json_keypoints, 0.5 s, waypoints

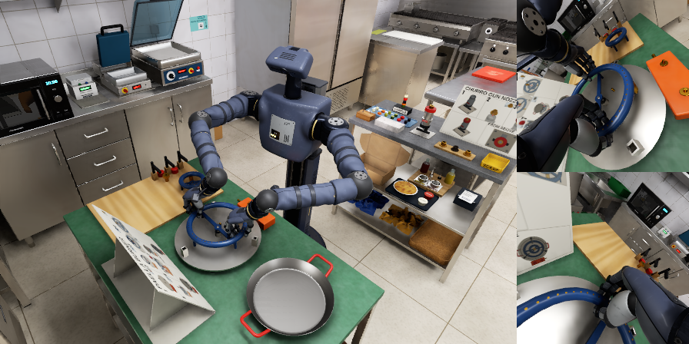R 611 -58 949, 3 2 -100, 17 -99 -1, 14, tips 15 30 124, 21 60 125, 3 59 125, -13 57 122, -27 56 109. L 575 147 955, 3 2 -100, -17 99 1, 19, tips 15 -29 124, 22 -62 125, 4 -63 126, -12 -65 121, -27 -60 109. Base. Camera 1199 688 1819, -65 -49 -59, -61 79 2
{"right": {"points": [606.7, -60.2, 1069.3, 607.8, -40.8, 949.6, 613.7, -74.8, 949.2], "thumb": [15.0, 30.2, 124.1], "index": [20.9, 60.1, 125.1], "middle": [3.5, 59.3, 125.2], "ring": [-12.8, 57.0, 121.7], "little": [-27.5, 56.1, 109.5]}, "left": {"points": [570.8, 145.6, 1074.9, 571.7, 166.5, 955.2, 578.2, 128.4, 954.8], "thumb": [15.2, -28.5, 124.3], "index": [21.7, -61.6, 125.3], "middle": [3.7, -62.8, 125.5], "ring": [-12.3, -64.9, 120.6], "little": [-27.4, -60.1, 108.9]}, "base": [0.0, 0.0, 0.000]}

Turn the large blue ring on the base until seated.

{"right": {"points": [606.7, -59.8, 1057.3, 609.0, -47.4, 937.5, 612.5, -67.6, 937.2], "thumb": [17.0, 49.7, 117.0], "index": [20.5, 50.2, 121.5], "middle": [4.8, 52.7, 122.6], "ring": [-12.4, 52.1, 119.9], "little": [-27.5, 56.2, 109.5]}, "left": {"points": [570.0, 145.1, 1063.4, 572.0, 158.8, 943.6, 576.2, 135.2, 943.4], "thumb": [17.1, -50.0, 116.7], "index": [20.9, -52.0, 122.2], "middle": [3.8, -57.1, 122.9], "ring": [-12.2, -62.6, 119.9], "little": [-27.9, -60.3, 109.5]}, "base": [0.3, 0.0, 0.000]}
